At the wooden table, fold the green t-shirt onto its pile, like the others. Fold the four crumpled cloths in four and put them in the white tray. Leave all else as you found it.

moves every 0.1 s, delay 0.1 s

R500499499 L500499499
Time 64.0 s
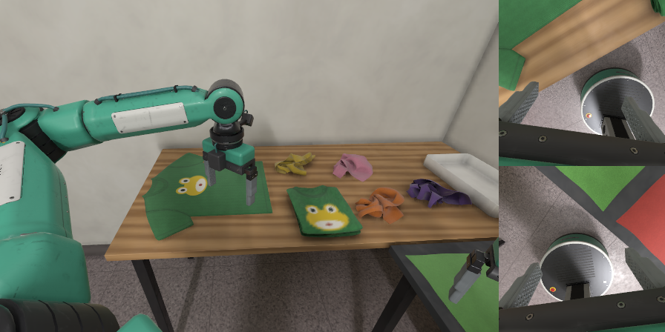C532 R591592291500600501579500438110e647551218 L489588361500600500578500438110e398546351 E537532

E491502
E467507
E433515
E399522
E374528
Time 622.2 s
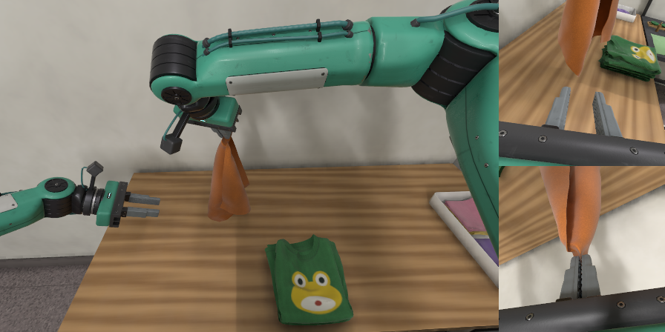C541 R487573364523580556407500537002e567520326 L442622352590540519521500402030e345572266 E497540

hold
hold
hold
hold
hold
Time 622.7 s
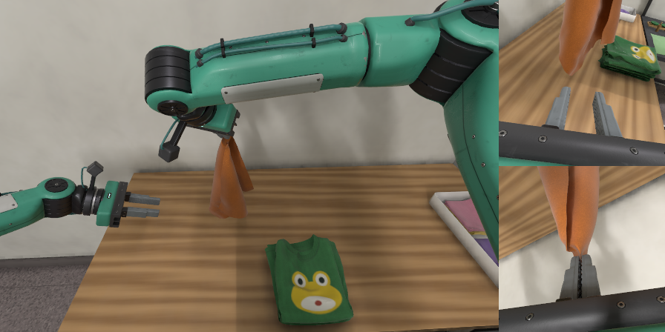C541 R487573364525577559408500538002e566520326 L442622352590540519521500402030e345572266 E497540

hold
hold
hold
hold
hold
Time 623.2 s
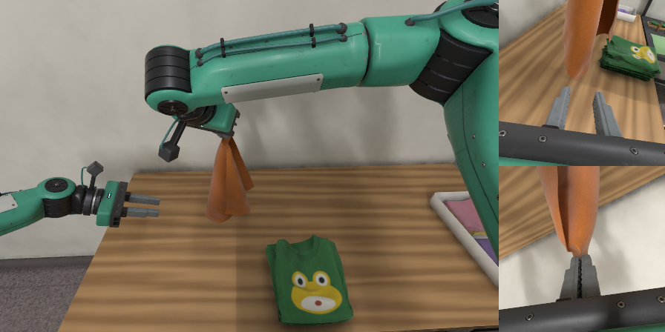C541 R487573364525577559408500538002e566520326 L442622352590540519521500402030e345572266 E497540

hold
hold
hold
hold
hold
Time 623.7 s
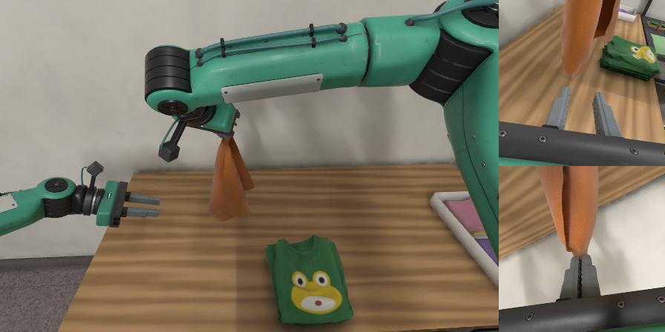C541 R487573364525577559408500538002e566520326 L442622352590540519521500402030e345572266 E497540

hold
hold
hold
hold
hold
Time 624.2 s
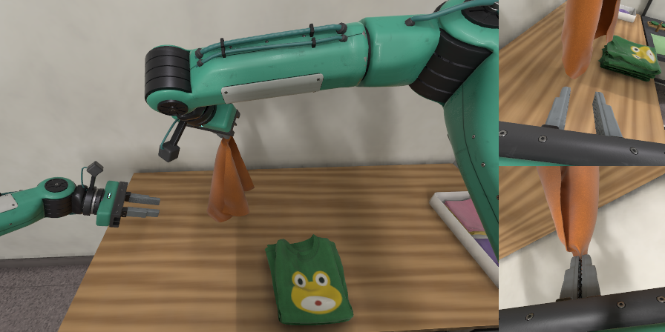C541 R487573364525577559408500538002e566520326 L442622352590540519521500402030e345572266 E497540

hold
hold
hold
hold
hold
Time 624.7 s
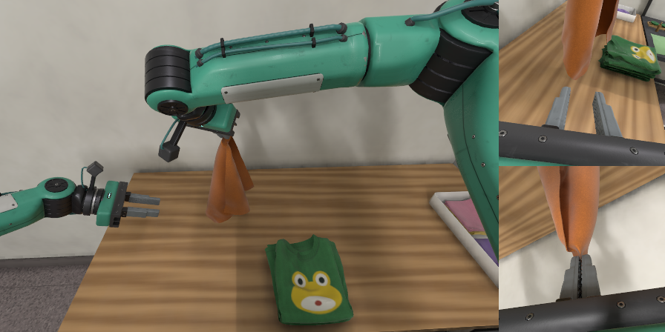C541 R487573364525577559408500538002e566520326 L442622352590540519521500402030e345572266 E497540

hold
hold
hold
hold
hold
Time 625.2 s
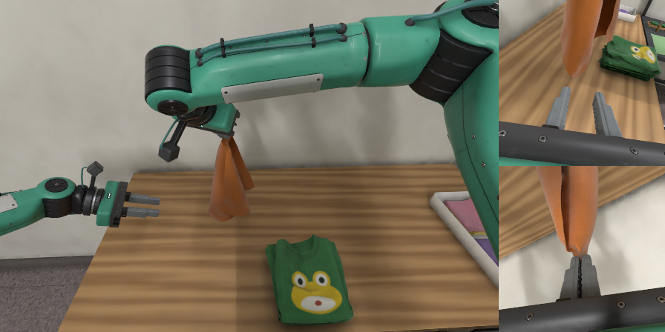C541 R487573364525577559408500538002e566520326 L442622352590540519521500402030e345572266 E497540

hold
hold
hold
hold
hold
hold
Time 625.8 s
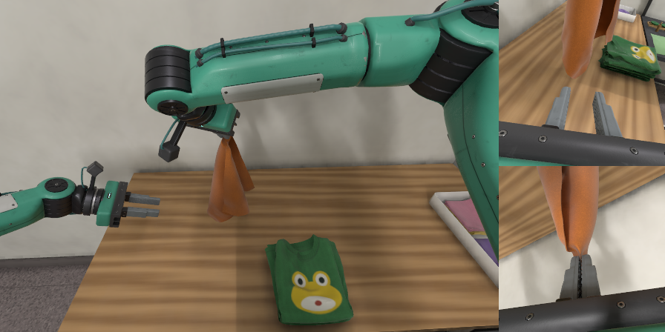C541 R487573364525577559408500538002e566520326 L442622352590540519521500402030e345572266 E497540

hold
hold
hold
hold
L503498499500501499500e502508502
L505498499500502498500e502510502
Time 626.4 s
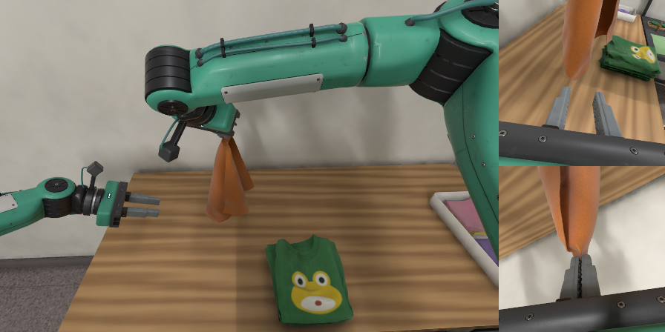C541 R487573364525577559408500538002e566520326 L442622352590540519521500402030e345573266 E497540

L508499499500502498500e503510504
L511498498501502498500e504509506
L515498497501502498500e505511507
L517498497500502498500e506515507
L519498498500502498500e507517508
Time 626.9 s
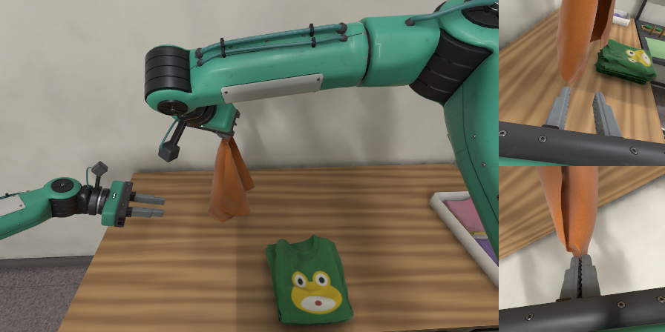C541 R487573364525577559408500538002e566520326 L447621351592536516517500401030e347578268 E497540

L521498497500502498500e507516508
L523498497501502498500
L524498497501502498497
L525497497501502498497
L524497497500502498500
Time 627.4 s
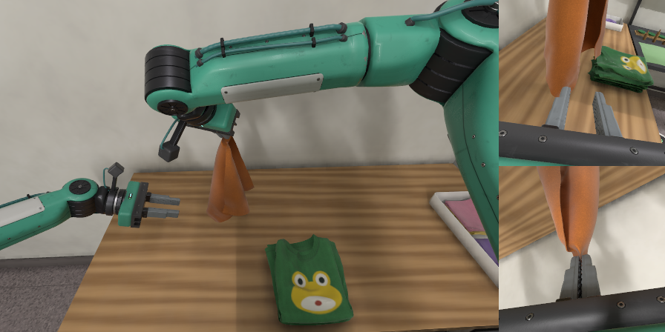C541 R487573364525577559408500538002e566520326 L458621350594533512513500401027e350584273 E497540

L524497497500503498500
L524498497500503498500e510515511
L523498497500502498500
L522498497500502498500
L520497497501502498500
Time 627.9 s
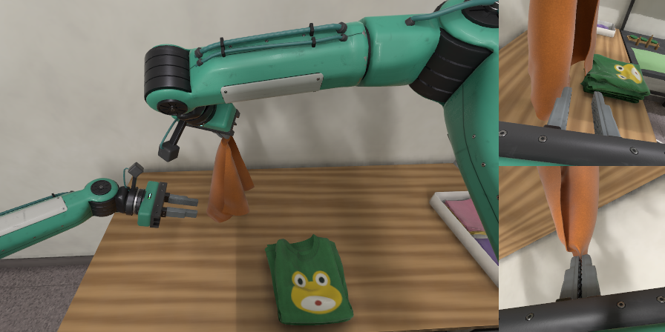C541 R487573364525577559408500538002e566520326 L469620349595529508509499400027e355590278 E497540

L518498497501502498500
L515498498501502497500
L513498498
L510499498500502498500
L506499498500502498500
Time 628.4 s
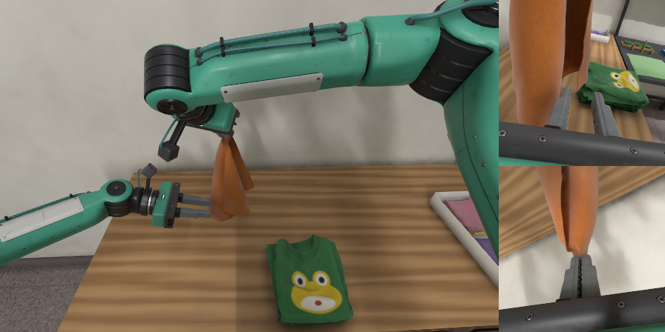C541 R487573364525577559408500538002e566520326 L477619348597525505505500400027e358593281 E497540

L503499499
hold
hold
hold
hold
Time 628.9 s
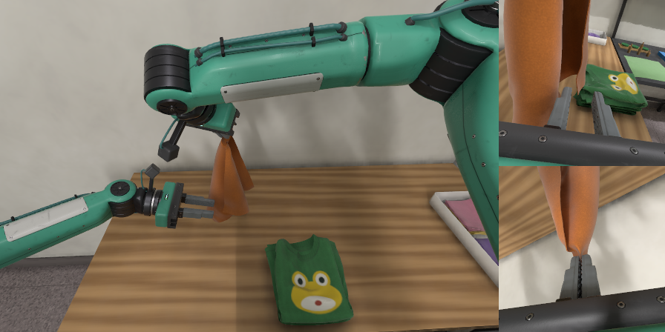C541 R487573364525577559408500538002e566520326 L478619348597524504504500400027e359594282 E497540

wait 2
L503500499
L506501499
L509502500
L511502500e507501509
L513502500e508501510
L515502500e509503510
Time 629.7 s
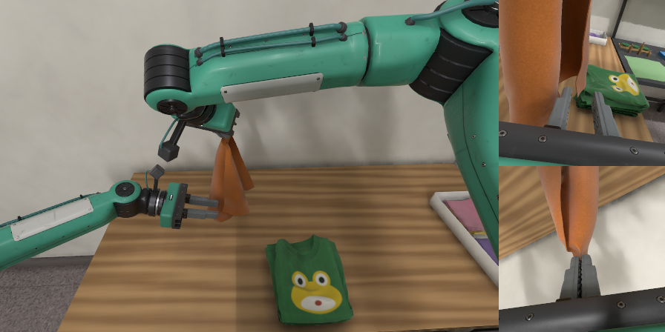C541 R487573364525577559408500538002e566520326 L482621348597524504504500400027e361595284 E497540

L515503500e509505509
L513503500e508504508
L510502500
L507501500
hold
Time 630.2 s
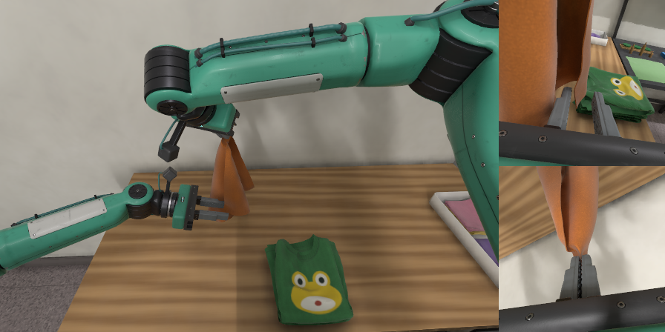C541 R487573364525577559408500538002e566520326 L488622349597524504504500400027e364597288 E497540

hold
hold
hold
L501499499500500500493
hold
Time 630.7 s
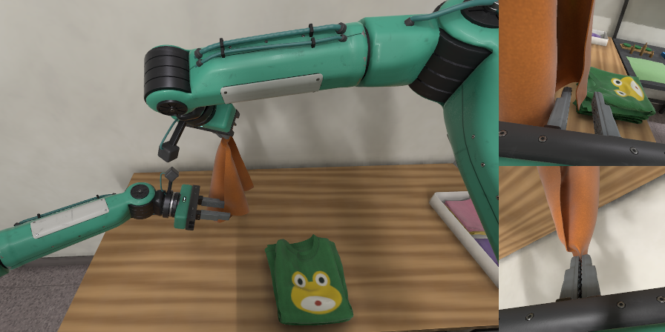C541 R487573364525577559408500538002e566520326 L488622349597524504504500400020e364597288 E497540

hold
L501499499500500500493
hold
L501499499500500500495
hold
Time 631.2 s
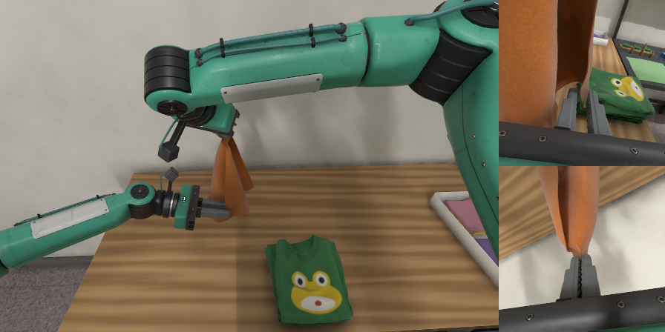C541 R487573364525577559408500538002e566520326 L488622349597523504504500400006e364597288 E497540

L501499499501500500495
hold
hold
hold
hold
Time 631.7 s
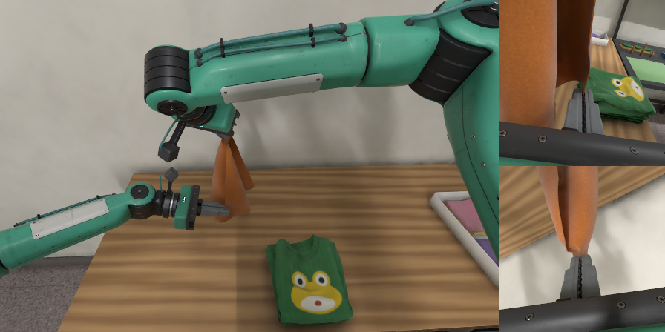C541 R487573364525577559408500538002e566520326 L488622349597523504504500400002e364597287 E497540

hold
hold
hold
R502500498498504501500 L500499497499501504500
R503500496496508502500 L499498496498501508500
R504501493494509503500 L496497495498501509500
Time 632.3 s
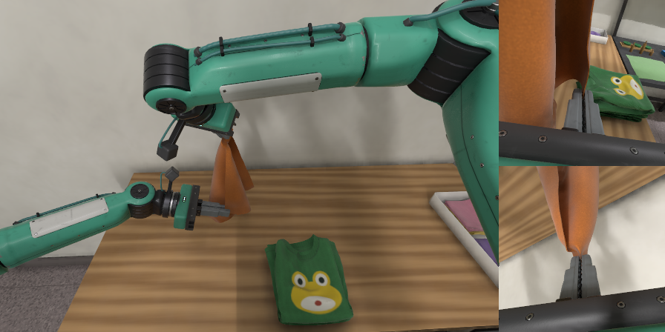C541 R488573363527579555410500543002e565521326 L488622348596528503503499400002e364594289 E497540

R504501490494509503500e499502501 L494497493498501509500
R505502488494509503500e499495498 L492496490498500509500
R506502485494509503500e500490495 L490495488498500509500
R507503483494509503500e502494497 L488495486498501509500
R507503481494509504500e504500500 L487494485498501510500
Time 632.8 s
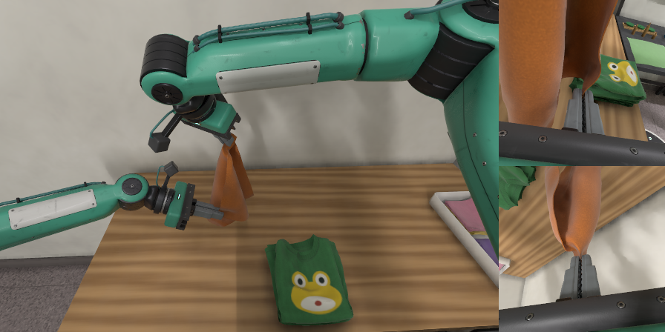C541 R490574357530586542418501557002e566518325 L483621344590543501503496400002e359581289 E497540

R507504480493509504500e505504502 L486494484498501510500
R508504479493510503500e504498499 L485494483498501509500
R508504478494510503500e503492496 L484494482498501509500
R507504477494509503500e505494497 L484493481498501509500
R507505477494509503500e507501500 L484493481498501509500
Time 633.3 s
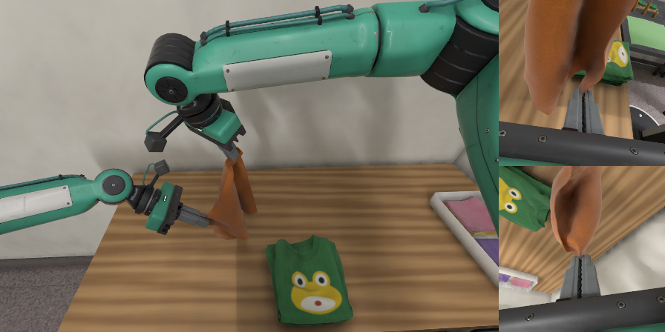C541 R493577347530591527428503570002e568516324 L474618335582558499503494400002e354570284 E497540

R507506478493509503500e507505502 L485493482498501509500
R506506478493509503500 L486493482498501509500
R505505478494509503500 L486493482497501509500
R504505479494509503500 L486493482497501509500e495484493
R504506480494509503500 L487493483498501509500
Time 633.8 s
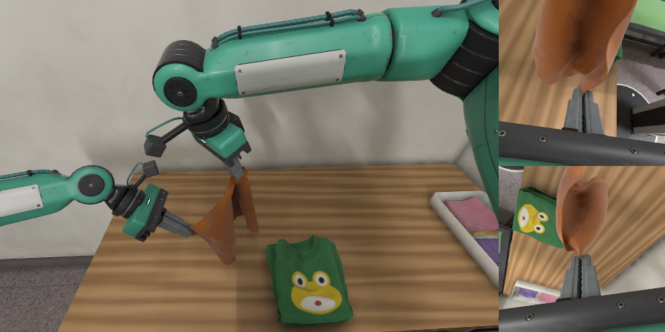C541 R495580336528595512440507580002e572518325 L466615326571570495503490401002e350562279 E497540

R503506481495508503500 L489493484498501509500
R502506481496508502500 L489493484497502509500
R501507480496508502500e501503502 L488493483497502509500
R500508478496508502500e500503502 L487493482497502509500
R499509477496507502500e499504502 L487492481497502509500
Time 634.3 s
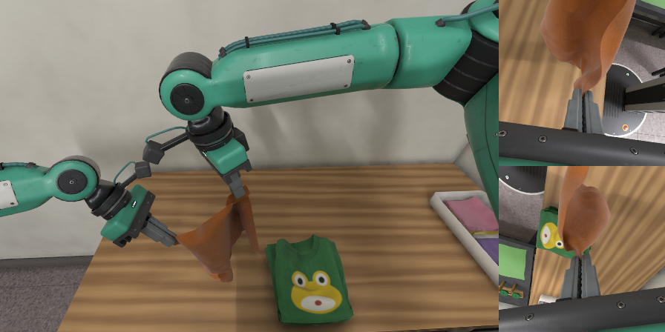C541 R495585326525597500452512587002e574520326 L459612318559580491502487401002e348556275 E497540

R499510477497507501500 L487491480497502509500
R498511476497508501500 L487490480497502509500
R498511476496508502500 L487491480496502509500
R498512476496507502500 L487491480496503509500
R498512476496507502500 L488490480497503509500
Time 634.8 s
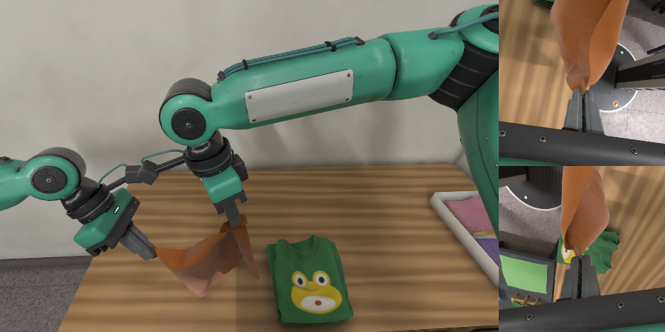C541 R494591314522597491464516592002e573523327 L451608308545588484502482402002e346552271 E497540

R497512476496508502500e498513505 L488490480497502509500
R497511476496508502500e499516506 L488491481497502509500
R497510478497508501500 L488491481497502509500
R498510479497507501500 L489491482497502509500
R497510480496507502500 L490492483496502509500
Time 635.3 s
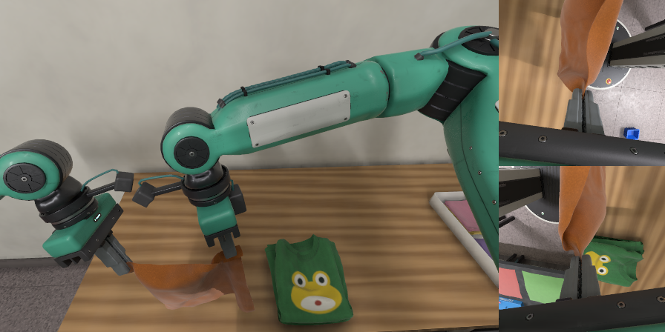C541 R491597303517597483476521595002e572529329 L444603299530593479501478403002e345549268 E497540

R497510481496507502500 L491492485496502509500
R498509484496508502500 L492493486497502509500
R499507486497508502500 L493494487497502509500
R499505487497508501500 L495495489497502510500
R499504489496507501500 L496495491497502510500
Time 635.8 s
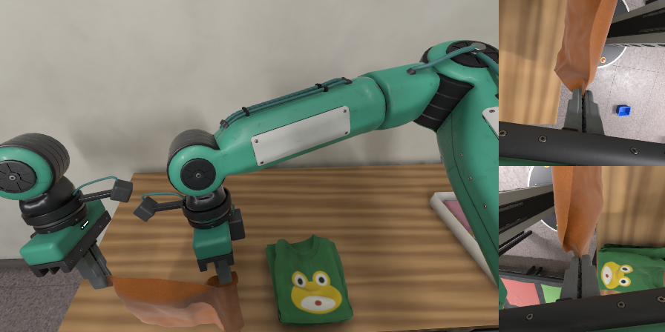C541 R490602295511596475488527596002e572533331 L439600293513595473502473404002e347546271 E497540

R499503493496507502500 L497496494497502509500e509487514
R500502496497507502500 L499498496497502508500e509489515
R501501497498505501500 L500499498498502505500
L501499498499501502500
hold
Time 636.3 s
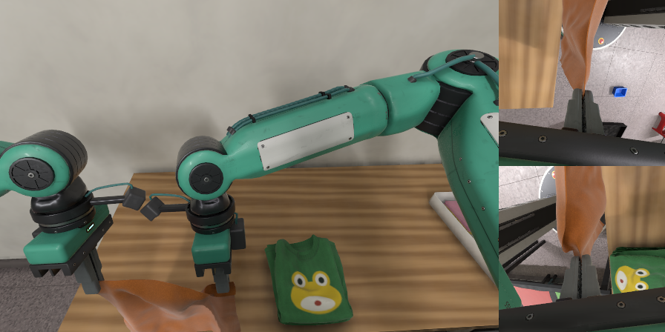C541 R489603293507595469497531595002e574536331 L438600291502595469503469405002e350542276 E497540

hold
hold
E500502
E500516
E500539
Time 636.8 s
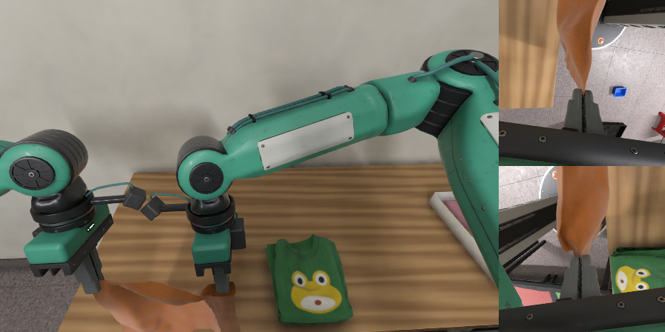C541 R489603293507595469497531595002e574536331 L438599291502595469503469405002e350542276 E497541

R501499499 E500556
E500555
hold
hold
hold
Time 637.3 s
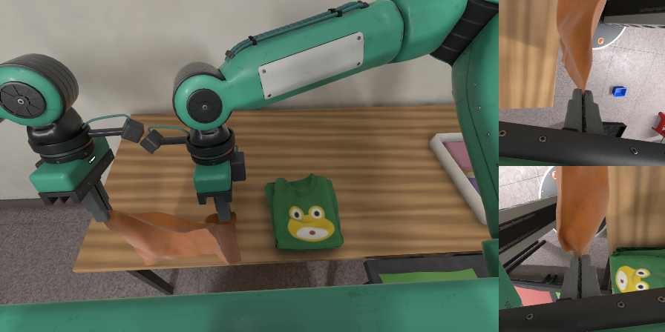C554 R489598296507595469497531595002e574531334 L438595294502595469503469405002e350537279 E497554

hold
hold
hold
hold
hold
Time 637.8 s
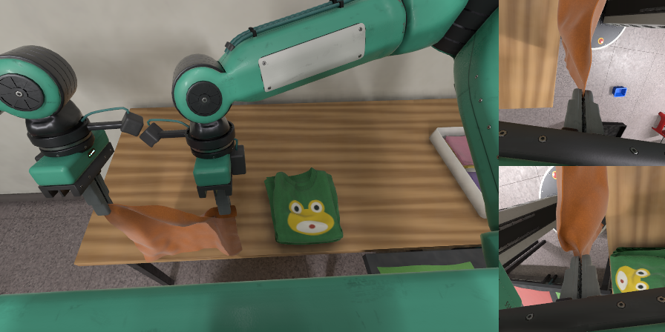C555 R489598296507595469497531595002e574531334 L438595294502595469503469405002e350537279 E497554

hold
hold
hold
hold
hold
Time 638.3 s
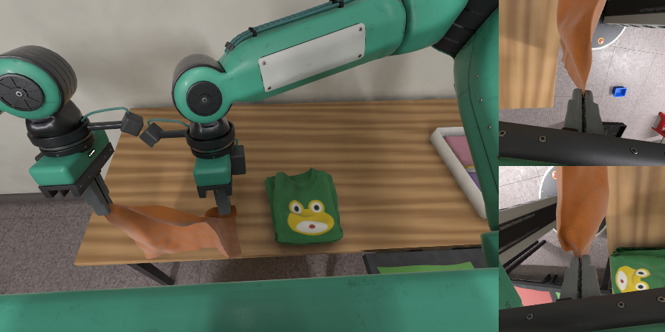C555 R489598296507595469497531595002e574531334 L438595294502595469503469405002e350537279 E497554

hold
hold
hold
hold
hold
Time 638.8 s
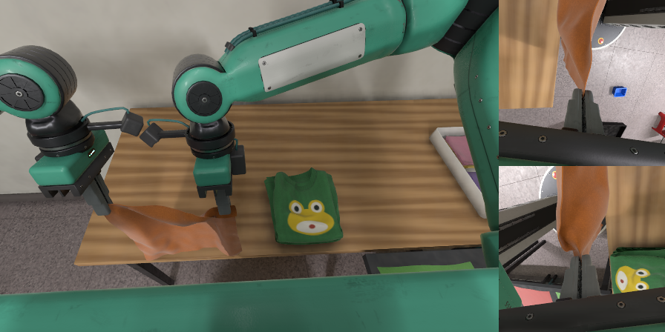C555 R489598296507595469497531595002e574531334 L438595294502595469503469405002e350537279 E497554

hold
hold
hold
R503502495498500500500 L501501495497500500500
R504505490495500500500 L500504490495500500500
R506510484494500500500e502511502 L500508484494500500500
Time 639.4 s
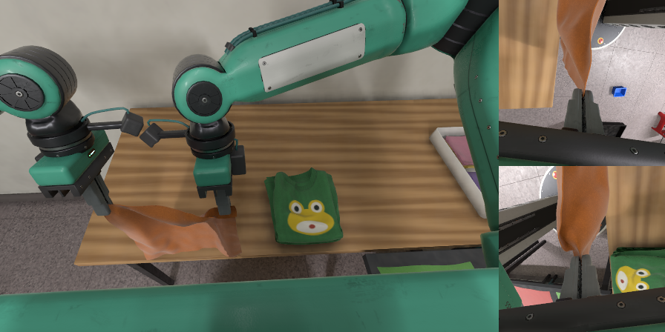C555 R490599295507594467496533594002e575533334 L438595293502594467503467406002e350538279 E497554

R507513480493500500500e501513502 L499511480493500500500
R506516480493500500500 L499514479493500500500
R505517482494500500500 L500515482494500500500
R503519486495500500500 L501517486495500500500
R502520489496500500500 L502518489496500500500
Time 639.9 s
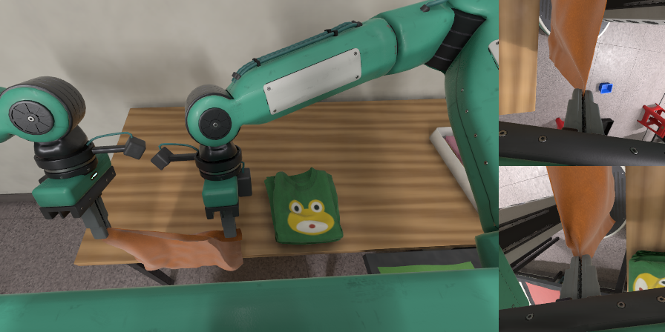C555 R492607286507590457496543590002e575541336 L437602284502590457503457410002e349542279 E497554

R502522491497500500500 L501521491497500500500
R502523492497500500500 L501522492497500500500
R501522494497501500500 L501522493497500500500e503508506
R501520497497501500500 L502519496497500500500
R501517501 L501516501499500500500
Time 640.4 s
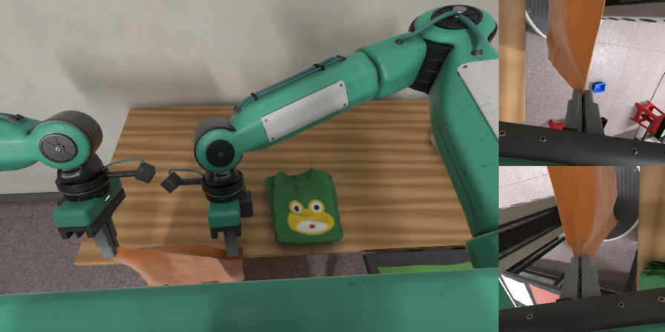C555 R492618282507587451497549587002e574551337 L437614280502587451503451413002e350547281 E497554

R501514504500500500500e498507500 L501514505
R501511509502500500500e500502500 L500511510501500500500
R500510514e502502500 L500510515502500500500
R500509518501500500500 L500509520
R501510519501500500500 L500510521
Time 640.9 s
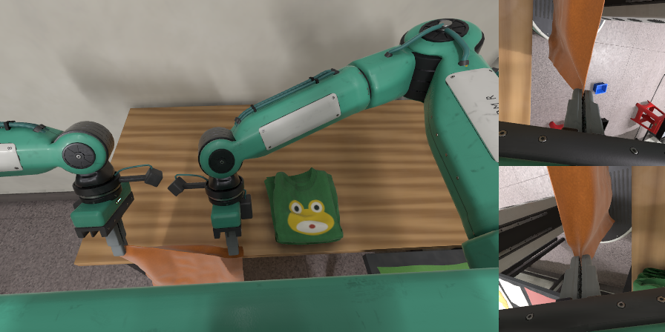C555 R492625287507587452497549587002e574553337 L437620286502587452503452413002e351550284 E497554

R500509520502500500500 L500509522502500500500
R500509520 L500509522
R500509520503500500500 L500510522503500501500e507501511
R500510520504500500500 L500511522503500501500e508500512
R500510521504500501500 L500511523504500500500e507500510
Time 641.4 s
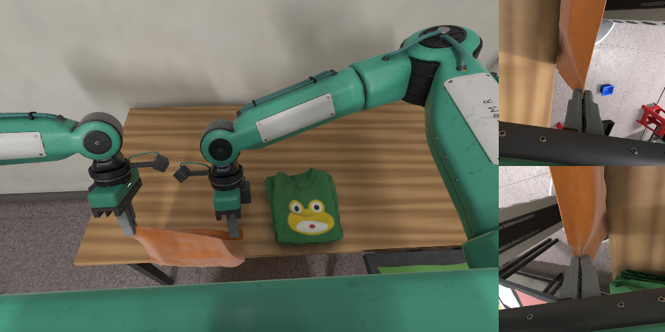C555 R492630298507589455497546589002e575554337 L437625297502589454503454411002e354550289 E497554

R500510522504500501500 L499511524504500500500
R500511523504500500500 L499511524504500500500
R500510523504500500500 L499510526504500500500
R499508523504500500500e496499500 L500509526504500501500
R500507523504500500500 L500508525504500501500
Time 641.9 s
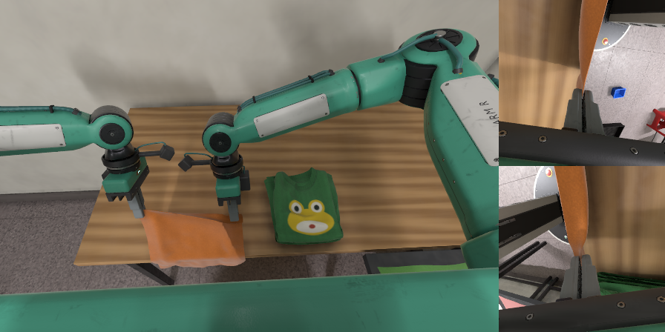C555 R491636310507592460497540592002e575556337 L436632311502591460503460409002e357552293 E497554

R500505523504500500500 L500507525505500500500
R500505523505500501500 L500506525506500500500
R499504524505500501500 L500505525506500500500
R500504524505500500500 L499504525505500501500e507498509
R500504525505500500500 L499504525505500501500
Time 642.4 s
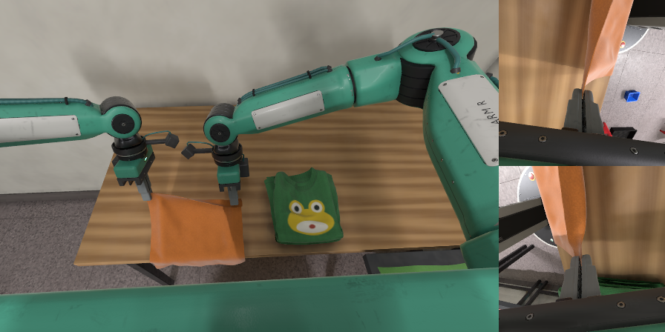C555 R491639323507594467497533594002e574556337 L436636325502595467503467405002e360553297 E497554

R500503524506500500500e496497501 L500503525505500500500
R500502523506500501500e496497501 L500503524505500500500
R499501522505500501500e496498501 L500502523506500500500
R500501522505500500500e496500501 L500501522506500501500
R500501522505500500500e496500501 L500500523505500501500
